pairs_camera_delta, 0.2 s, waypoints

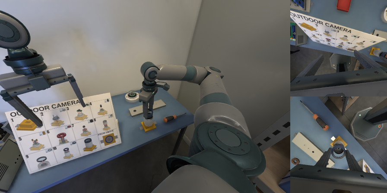R 19 94 587, 0 80 60, -47 53 -70, 58. L -313 59 369, 0 80 60, 72 -42 56, 128. Base. Camera 559, 0 -80 -60

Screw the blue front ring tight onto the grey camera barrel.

R: position x=+3 y=+8 z=+3 rotation rx=-0.3 ry=-0.5 rz=-0.5 grip=-6 | L: position x=-1 y=+0 z=+1 | base forward=+0 left=+0 turn_left=+0.0
